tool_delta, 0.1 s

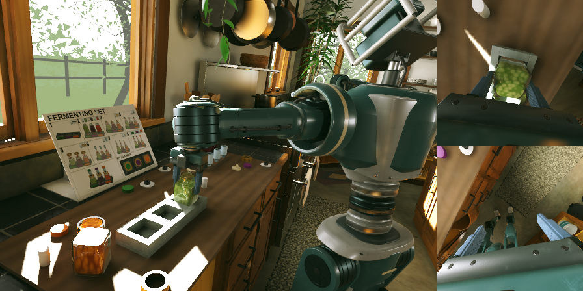R 494 222 1135, 0 100 0, 90 0 43, 110. L -61 383 803, -1 100 0, 90 1 -43, 66. Base. Camera 476, 3 28 96, 99 -11 0

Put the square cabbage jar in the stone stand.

R500500500 L500500500500500500512 B500500500
